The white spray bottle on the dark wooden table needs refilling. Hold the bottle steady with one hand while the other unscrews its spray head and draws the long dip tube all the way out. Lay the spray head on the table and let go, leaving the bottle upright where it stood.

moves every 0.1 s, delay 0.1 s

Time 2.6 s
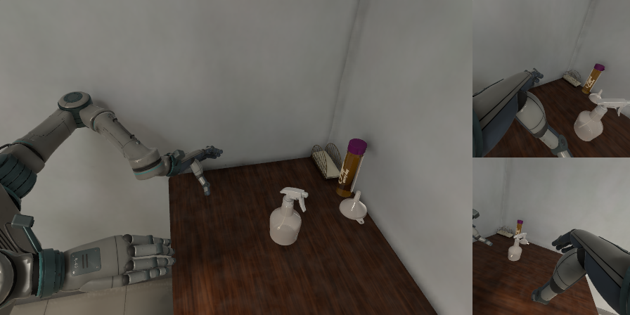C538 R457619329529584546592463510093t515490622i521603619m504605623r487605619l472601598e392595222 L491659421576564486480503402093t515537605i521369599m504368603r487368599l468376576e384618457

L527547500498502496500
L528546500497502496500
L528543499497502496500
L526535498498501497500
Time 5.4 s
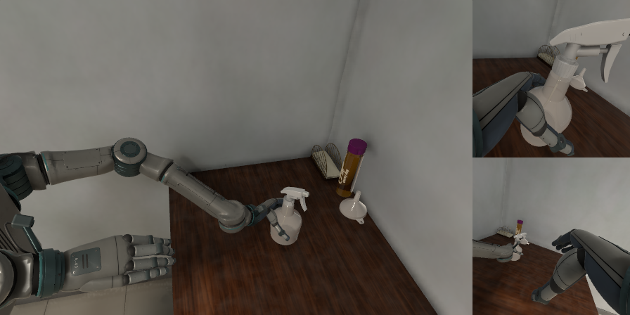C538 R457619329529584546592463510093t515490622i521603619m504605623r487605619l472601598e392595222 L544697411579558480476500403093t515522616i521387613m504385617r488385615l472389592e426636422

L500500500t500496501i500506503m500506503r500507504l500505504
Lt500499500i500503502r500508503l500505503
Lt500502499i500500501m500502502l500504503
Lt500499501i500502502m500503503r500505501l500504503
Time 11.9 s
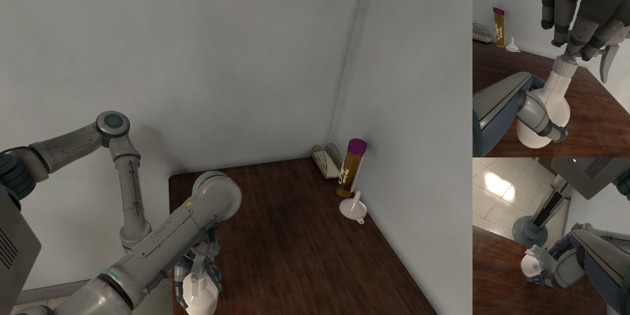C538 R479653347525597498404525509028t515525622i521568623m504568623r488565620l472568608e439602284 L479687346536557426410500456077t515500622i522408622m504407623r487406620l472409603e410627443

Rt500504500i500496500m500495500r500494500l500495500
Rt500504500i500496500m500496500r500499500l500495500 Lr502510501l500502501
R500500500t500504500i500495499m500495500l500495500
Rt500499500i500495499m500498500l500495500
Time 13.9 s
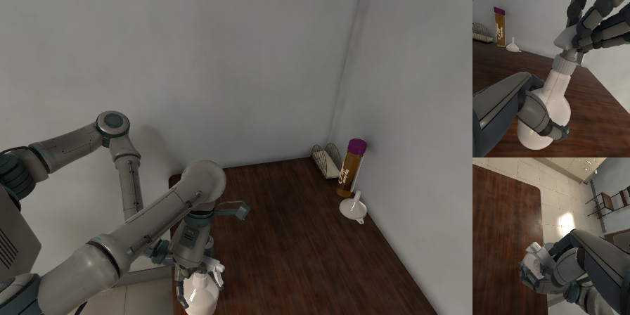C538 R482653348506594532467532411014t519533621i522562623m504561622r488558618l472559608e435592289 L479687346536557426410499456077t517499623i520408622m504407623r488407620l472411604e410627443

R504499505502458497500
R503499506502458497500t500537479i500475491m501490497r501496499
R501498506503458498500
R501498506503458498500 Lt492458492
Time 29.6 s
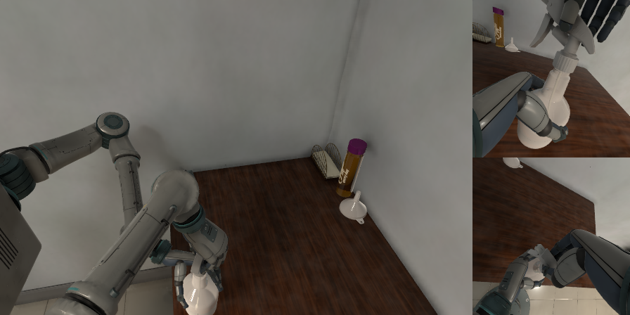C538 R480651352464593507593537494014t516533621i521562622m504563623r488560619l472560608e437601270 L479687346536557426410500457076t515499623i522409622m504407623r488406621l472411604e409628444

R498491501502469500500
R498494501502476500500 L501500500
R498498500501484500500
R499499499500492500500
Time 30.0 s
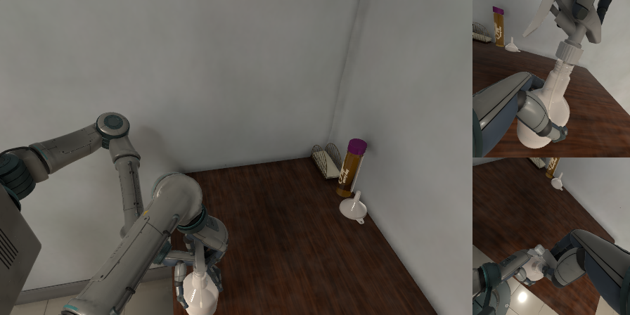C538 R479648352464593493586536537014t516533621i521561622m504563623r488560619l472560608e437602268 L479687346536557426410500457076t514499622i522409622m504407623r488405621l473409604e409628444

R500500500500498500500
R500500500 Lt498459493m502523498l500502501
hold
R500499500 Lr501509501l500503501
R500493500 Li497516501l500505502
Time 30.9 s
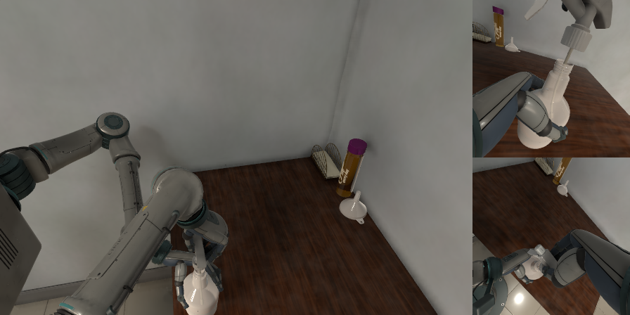C538 R480640352464593494586536536014t516533621i521561622m504563623r488560619l472560608e436598269 L479687346536557426410500457076t515499623i521409622m504407624r488406621l472411604e409628444

R504457500499512500500
R504454504499514500500
R503455507499514500500
R503457507499513500500
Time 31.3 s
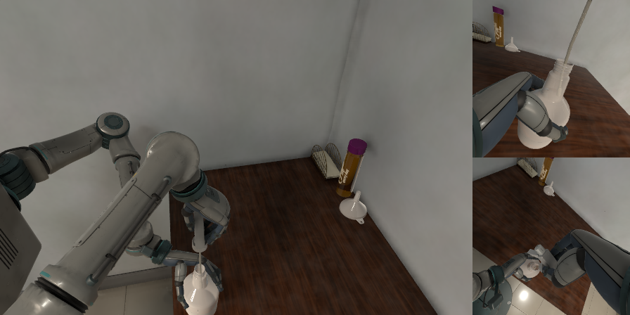C538 R481621353463593499591536519014t515533621i521561622m504563623r488560619l472560608e432587277 L479687346536557426410500456076t515499623i521409622m504407624r488406621l472411604e409628444

R504462505499511500500
R504469502499508500500
R503479500500505500500 Lt498458492l502505501
R501490499
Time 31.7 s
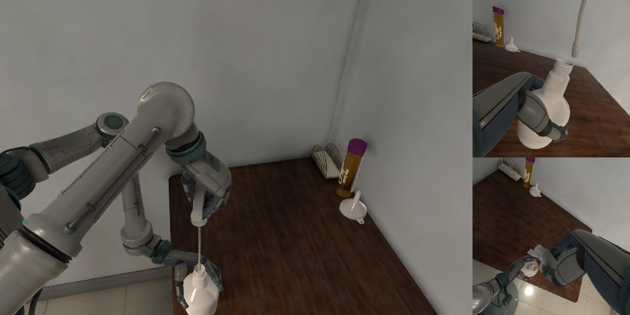C538 R483607355463593504593537506014t515533621i521561622m504563623r488560619l472560608e428581286 L479687346536557426410500456076t515499623i521409622m504407624r488406621l472411604e409628444

R500496499500501500500
Ll501501500
hold
R502500500500500499500 Ll501500500
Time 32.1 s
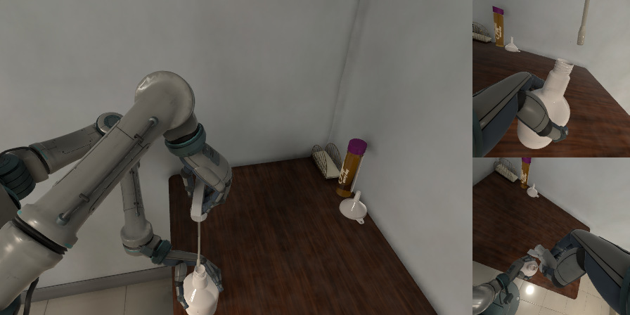C538 R483605355463593504593537504014t515533621i521561622m504563623r488560619l472560608e428581286 L479687346536557426410500457076t515499623i521408622m504407624r488406621l472410604e409628444

R509501500501500498500 L503497503
R517503499502501496500t499534481m500485493 L507495507500499500500
R527506498503502492500 L512495512500496500500
R536510497505504488500 L516497516500493500500
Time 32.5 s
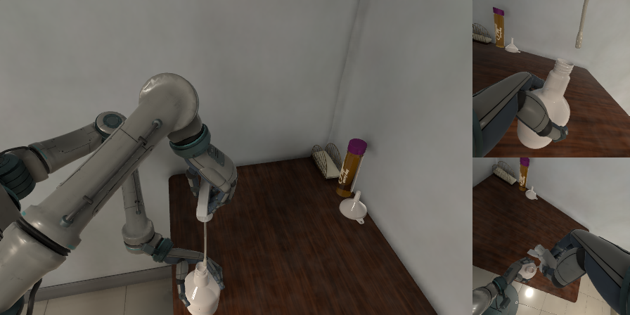C538 R488606355468594506595532504014t515533621i521561622m504563623r488560619l472560608e429583286 L482686348537557426411500455076t515499623i521408622m504407624r488406621l472410604e408627445

R539516497507504486500 L521498521500490499500
R540522497507505483500e512522479 L526499527500488499500l500502501
R537527497508505481500e513525474 L530499530500488499500
R532529498508504481500 L531499532500488499500l500503501
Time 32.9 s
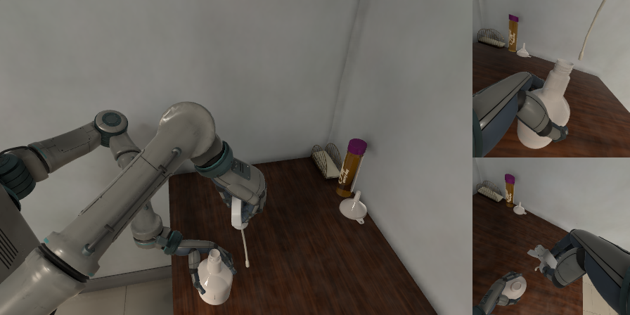C538 R506613354490598517599510499014t515533621i521561622m503563623r488560619l472560608e434591279 L492685358548556433418500442076t515499623i521408622m504407624r488406621l472410604e408626445

R529532498509504481500 L533500534500488500500l501506502
R526534497509504481500 L533500534500488500500
R524537497510503482500 L533500533501488499500
R523540498511503483500e504517487 L532500532501489499500e506504495
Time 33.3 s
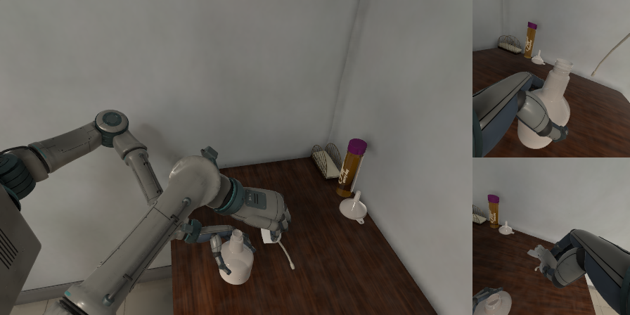C538 R519627353519594528598483492014t515533621i521561622m503563623r488560619l472560608e437602268 L507685373559556442430501429076t516499623i521408622m504407624r488406621l472411604e410626443

R522543498511503483500e506538485 L531500532500489499500
R520544498511502483500t501534482m502484492 L529501531500489500500
R521551496512503483500 L529501529500490500500
R520551497513502484500 L527501526500490499500t496459492l502506501
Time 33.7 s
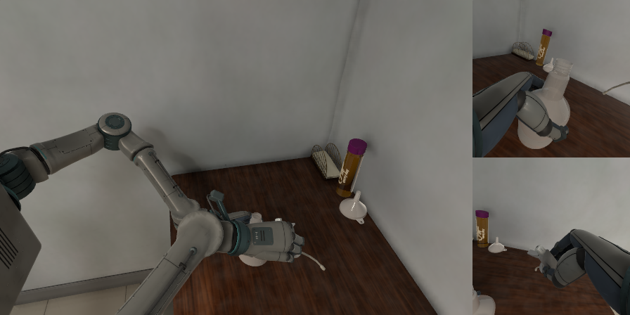C538 R530645353543580541590460484014t515533621i521561622m504562622r488560619l472560608e439619264 L521685387568556453442501419076t516499623i521408622m504407624r488406621l472411604e414627440

R517551498512502486500e499553501 L524502525500490499500
R514552499511502487500 L523502524501490500500l502504501
R512550499510501488500 L522502522501491500500l501500500
R511547498509501489500 L521502520500491499500
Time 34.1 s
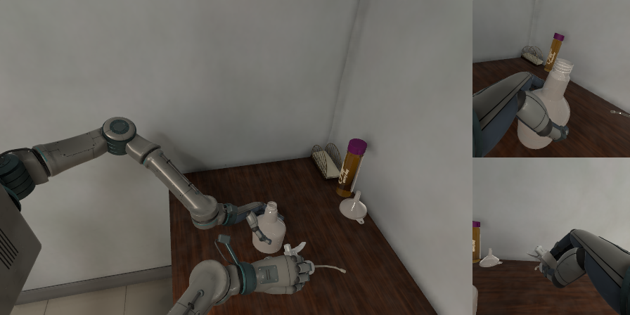C538 R538667352559562552580446473014t515533621i521561622m505562622r488560619l472560608e438641266 L532686398575555463454502411076t516499623i521408622m504407624r488406621l472411604e418628435

R509543498508501491500 L518503518500491499500l501502501
R507540499506501493500 L516504517500491500500
R506536500e493525521 L515505515500492500500
R505532500 L513506512500493499500r501508501l501506502
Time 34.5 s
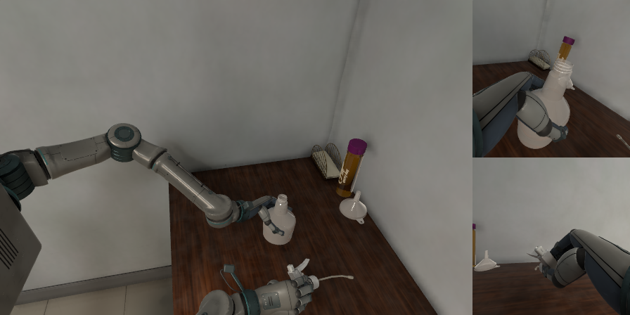C538 R543684352566549557573440467014t515533621i521561622m505562622r488560619l472560608e436654274 L540688406579555473466502406076t515499623i521408622m504407624r488406621l472410604e423631429

R504529499 L509507509501493499500
R503524499 L506507507501494500500
R502523500 L505508505500496500500
R502519500 L503510504500497500500
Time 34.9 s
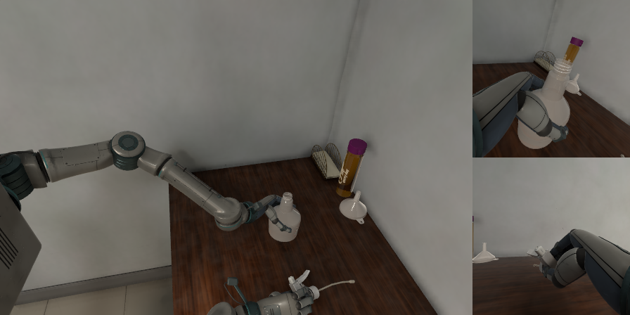C538 R544697351566548557572440467014t515533621i521560622m505562622r488560619l472560608e434659282 L544691410582554481475503403076t515499623i521409622m504407624r488406621l472411604e425634423

R501515500 L502510502
R500513500t502535481m500485493 L501508501
R500510500 L500507499
R500507500 L500505500
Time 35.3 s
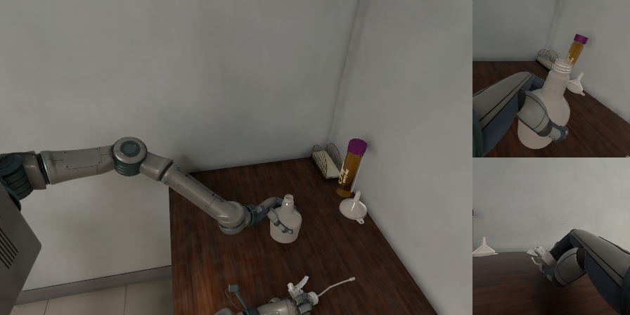C538 R545703352567548557572439466014t515533621i521560622m505562622r488561619l472560608e433660287 L545695411582554482476503403076t515499623i521409622m504407624r488406621l472411604e426636421

R500507499500500501500
Lt496459492i498516501l502506502
R501506499
L501501500
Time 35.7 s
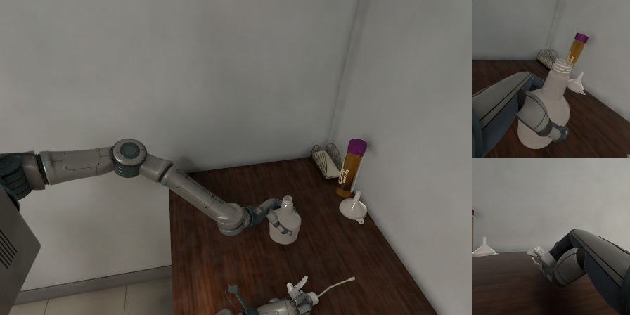C538 R545703352567548557572439466014t515533621i522560622m504563622r488561619l472560608e433660287 L545696411582554482477503403076t515499623i521409622m504407624r488406621l472411604e426636421

hold
R501504499498500504500
R501502500496500507500
R501502500496500507500
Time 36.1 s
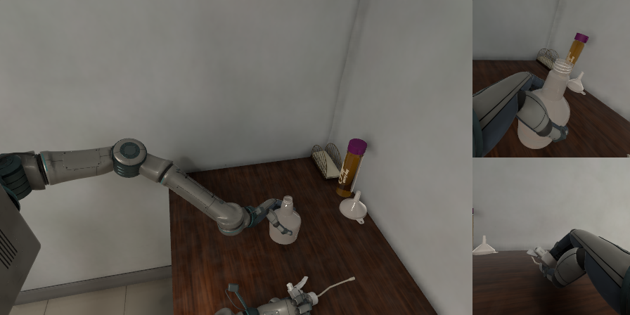C538 R545703352565553555575442468014t514533621i521560622m504563622r488561620l472560608e434659285 L545696411582554482477503403076t515499623i521409622m504407624r488406621l472411604e426636421

R500503500497500505500t502528488i499485495m500488495r501495498e500501495 Lt496468496i498512501m501517499r501506501l502504501
Rt500510497i499495499m500496499r500498499 Lt498489500i499504501m500506500r500502500l501501500
Rt500499500i500501500m500501500r500501500l500501500 Lt500501500i500499500m500499500r500499500l500499500
Rt500498499i500504500m500503500r500503500l500504500 Lt499503500i500497500m501497500r500497500l500497499
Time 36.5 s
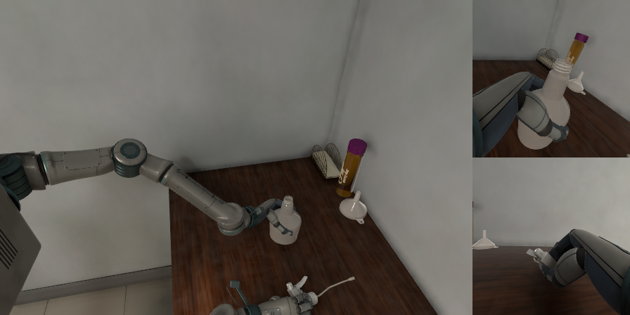C538 R545703352563555554576443469017t514531622i521561622m504564623r488563620l472560608e434659284 L545696411582554482477503403080t516501623i522407622m503405624r487405621l472411604e426636421

Rt500496499i500506500m500505500r500505500l500506500 Lt499504500i500496499m501496500r500496501l500496498
Rt500484499i500520500m500515499r500516500l498517500 Lt499513497i500484494m501484496r500482494l499486493
R501500500500500501500t501471499i500530499m500528499r500527499l500525497 Lt499522492i499472484m500469484r501466480l498477485
Rt501477500i500522500m500522500r500520500l501522496 Lt499521491i499481489m500478488r501474484l501483489
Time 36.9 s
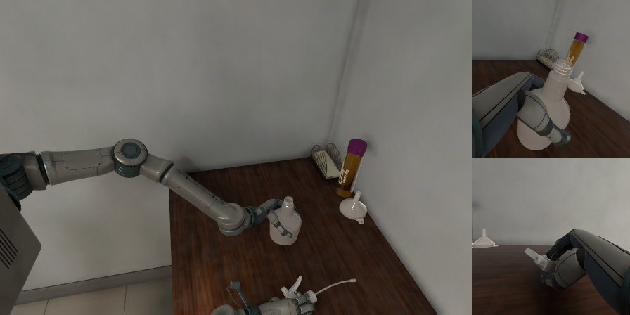C538 R545704352563556554577444469051t515514622i521581623m504580623r488579620l471577607e434660284 L545696411582554482477503403093t515516620i522390616m504387619r487385614l471396597e426636421

Rt500488500m500512500r500514499l501514496 Lt498510495i500491493m500493495r500492493l501493494
Rr500505500l500507497 Lt500501499i500501500r500506504l501497497
R499500500i500501500 L499501500t501500500i500494495m500496497r500500499l499494494
R493500504 L494501501t501511491i500488490m500490491r500492493l497490490e495502508
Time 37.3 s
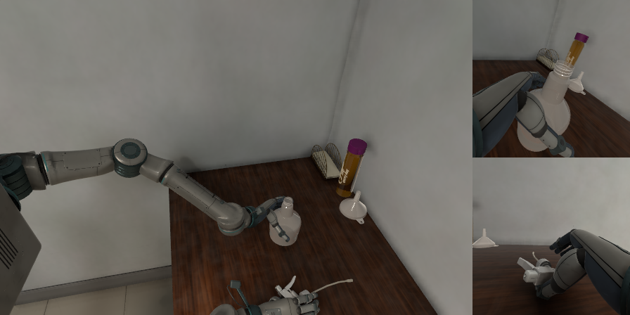C538 R545703352562556554577444469073t515504622i522591622m504592623r488593619l472592603e434659284 L545696411582554482477503403093t514526615i521380609m504379612r488377608l471386588e426636421

R486500507 L487499503t501511490i500489490m500490491r500491491e490498516
R477496506 L478497505m500494494l498495493
R469491502 L471495507r500498498l499496495
R466482492 L464492508
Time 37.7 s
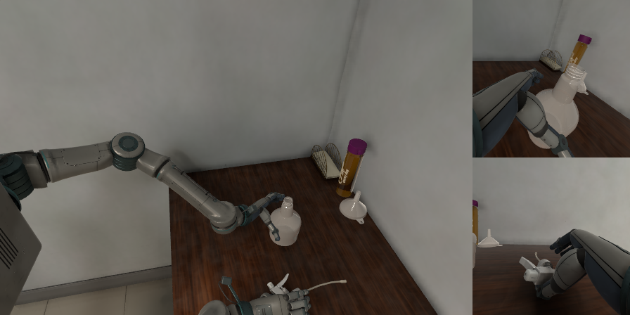C538 R535702354562557554577444469074t515503622i522592622m504592623r488593619l472592603e433660275 L536695413582554482477503403093t515537605i521369599m504368603r488368599l468377578e421634430

R468474485e494492455 L461487509
R474466480 L461481509
R481461480t500494500i500506498m500506500r500506500l500505498 L463477508
R489461483501500499500t500487500i500512497m500513500r500513500l500508496 L471476507
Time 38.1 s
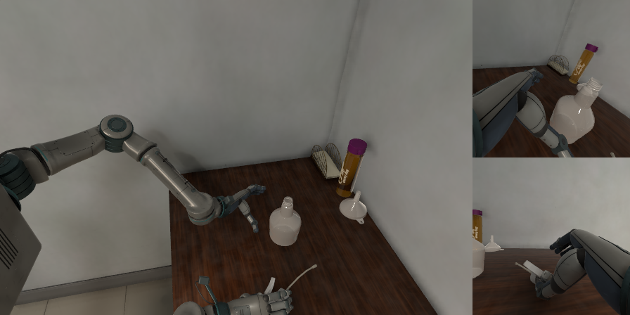C538 R523689346562557554577444470077t515501622i522593622m504594623r488594620l472593603e431654257 L519687417582554482477503403093t515537605i521369599m504368603r488368599l468376577e410627443

R494465486r500511500l500508496 L478477505
R499474491e497489486 L486482503
R501482494r500502500e498494492 L492488502
R500492497 L497494501
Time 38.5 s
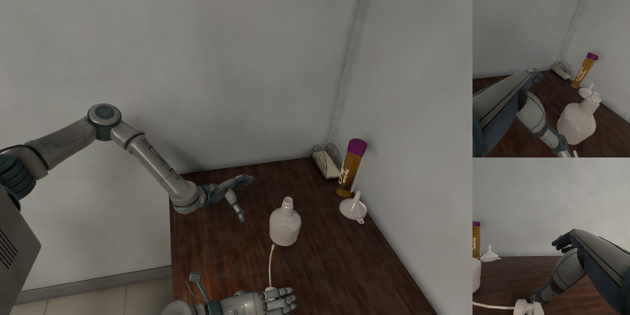C538 R522677342563556554577444469093t515490622i522604619m504605623r488605620l472601599e430649251 L512679419582555482477503403093t515537605i521369599m504368603r488368599l468376577e403623449

hold
hold
hold
hold
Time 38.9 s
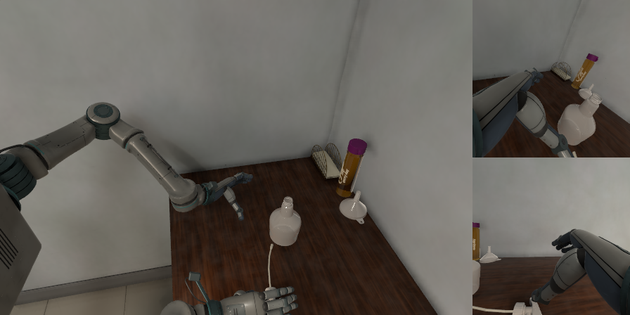C538 R522676342563556554577444469093t515490622i522604619m504605623r488606620l472601599e429648250 L512678419582555482477503403093t515537605i521369599m504368603r488368599l468376577e402622449

hold
hold
hold
hold
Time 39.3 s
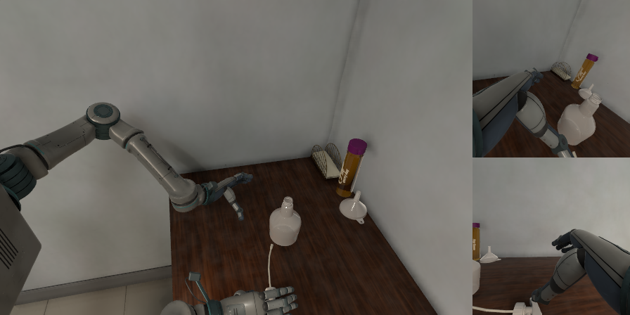C538 R522676342563556554577444469093t515490622i522604619m504605623r488606620l472601599e429648250 L512678419582555482477503403093t515537605i521369599m504368603r488368599l468376577e402622449

hold
hold
hold
hold
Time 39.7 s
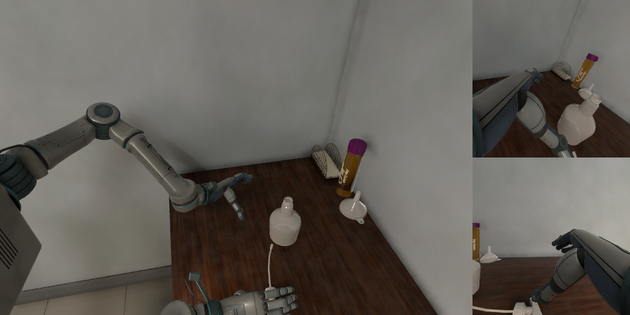C538 R522676342563556554577444469093t515490622i522604619m504605623r488606620l472601599e429648250 L512678419582555482477503403093t515537605i521369599m504368603r488368599l468376577e402622449

done
